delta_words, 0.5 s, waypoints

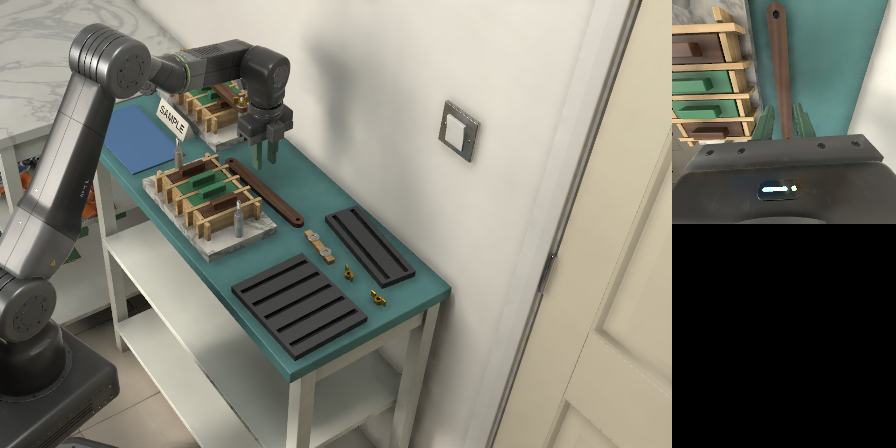R -70 1141 1474, 0 100 0, 77 0 64, 28. Base. Camera 1234, 5 66 75, 100 -7 0

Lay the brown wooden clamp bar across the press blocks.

R left 1 down 25 near 1 tipaway 0 open 9 B500500500
